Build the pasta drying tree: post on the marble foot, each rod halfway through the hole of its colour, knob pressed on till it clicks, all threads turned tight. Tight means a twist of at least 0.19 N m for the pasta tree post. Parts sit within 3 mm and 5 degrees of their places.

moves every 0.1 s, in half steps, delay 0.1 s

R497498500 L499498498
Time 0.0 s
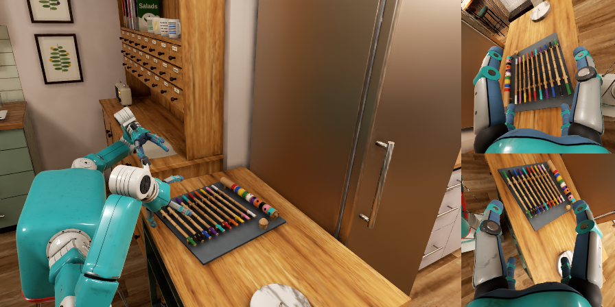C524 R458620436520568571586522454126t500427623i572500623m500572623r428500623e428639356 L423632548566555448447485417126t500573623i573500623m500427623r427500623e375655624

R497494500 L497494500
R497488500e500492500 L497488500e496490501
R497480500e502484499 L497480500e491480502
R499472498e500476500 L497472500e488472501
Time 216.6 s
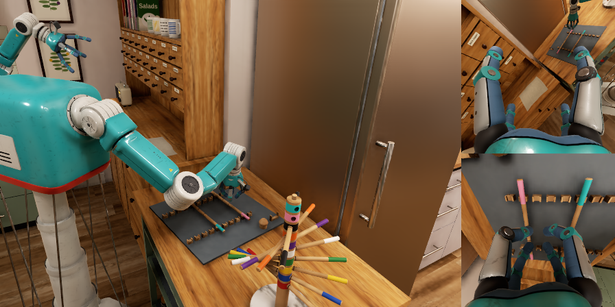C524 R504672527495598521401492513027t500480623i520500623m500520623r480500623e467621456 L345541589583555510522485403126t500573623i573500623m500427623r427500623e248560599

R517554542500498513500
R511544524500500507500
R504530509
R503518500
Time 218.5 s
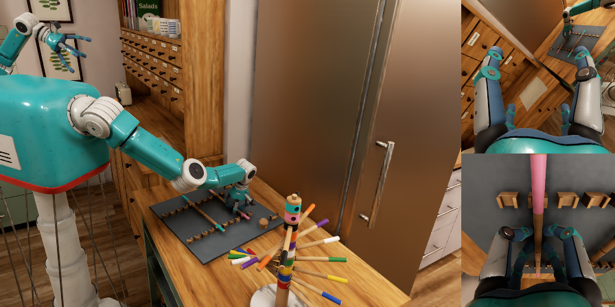C524 R508693538485597519402483510027t500480623i520500623m500520623r480500623e467622478 L345541589583555510521485403126t500573623i573500623m500427623r427500623e249560599

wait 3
Rt500506500i495500500m500496500r504500500
hold
Rt500506500i495500500m500496500r505500500
Rt500501499i495500500m500495500r505500500
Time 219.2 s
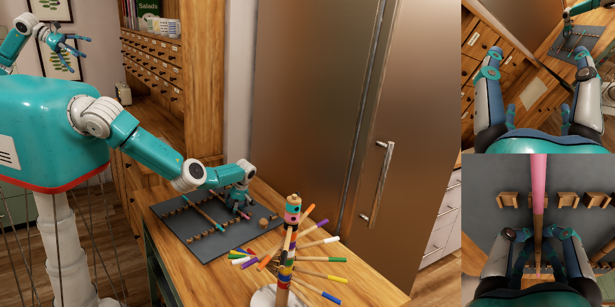C524 R508693538485597519402483510020t500484624i517500623m500517623r483500623e467622478 L345541589583555510521485403126t500573623i573500623m500427623r427500623e249560599

Rt500500499i500500499r505500500
Ri500500499m500495500r505500500
Rt500505498i493500497m500495498r505500498
Rt500512495i482500492m500486492r514500492
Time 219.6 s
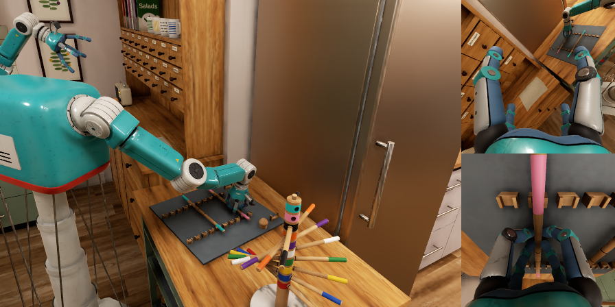C524 R508693538485597519402483510017t500484623i517500623m500514624r486500624e467622478 L345541589583555510521485403126t500573623i573500623m500427623r427500623e249560599

Rt500517491i475500486m500479486r521500486
Rr521500486
hold
Rm500479486r522500486
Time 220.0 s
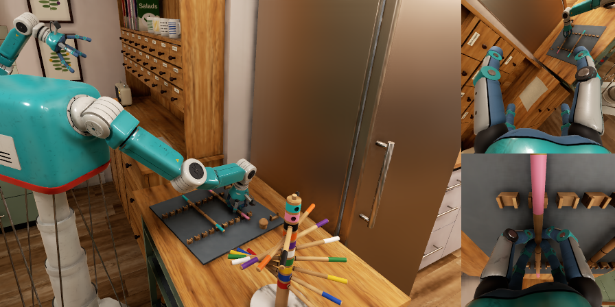C524 R508693538485597519402483510013t500487622i514500623m500513623r487500623e467622478 L345541589583555510521485403126t500573623i573500623m500427623r427500623e249560599

Rt500515491m500478485r522500485
Rt500516491i477500486r523500484
Rm500477485
R500494500i476500485m500477484r524500484
R500488500m500476484r524500483
R500472497500496500500
R502454493499492496500
R506432488497482492500e511488472
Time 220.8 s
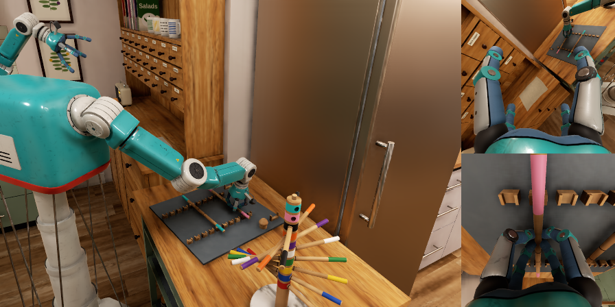C524 R508689538485597519402483509013t500487622i514500623m500513623r487500623e468621475 L345541589583555510521485403126t500573623i573500623m500427623r427500623e249560599

R509412481496468488500e519480469
R514394475494456482500
R515386469491444474500
R515384464489436471500
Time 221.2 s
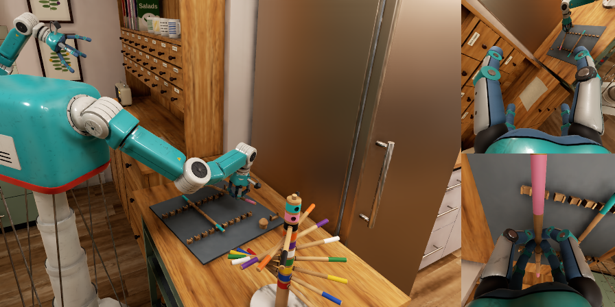C524 R510673534490599513401492488013t500487622i514500623m500513623r487500623e472617469 L345541589583555510521485403126t500573623i573500623m500427623r427500623e249560599

R515386464489434468500
R517392465491432467500e526442451
R517396465489430466500e520440450
R517402462489430468500
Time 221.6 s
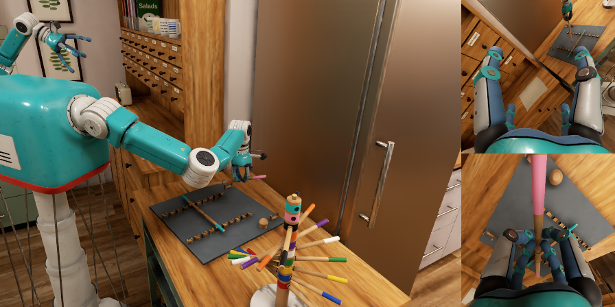C524 R515646526513599505424513437013t500487622i514500623m500513623r487500623e480601456 L345541589583555510521485403126t500573623i573500623m500427623r427500623e249560599

R517408462487430470500
R517416462487430472500
R518420464484428475500
R518428464480428480500
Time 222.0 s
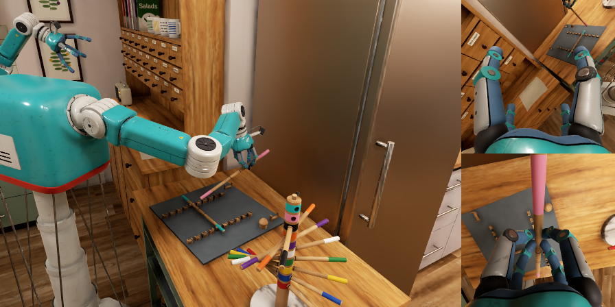C524 R519629519530595507464518409013t500487622i514500623m500513623r487500623e481588447 L345541589583555510521485403126t500573623i573500623m500427623r427500623e248560599

R520436463475430483500e495442464
R521446462469432485500i477500486m500476483r525500482e494450472
R523454458464432485500
R527466453461438484500
